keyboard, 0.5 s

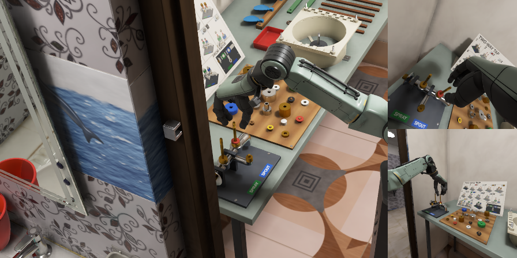R -15 1191 1285, -1 100 0, -84 -1 54, 29, tips 19 32 149, 31 80 150, 8 80 150, -13 48 80. Camera 1347, -7 68 73, 99 10 0

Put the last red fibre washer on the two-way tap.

> d52 r7 w38 e16
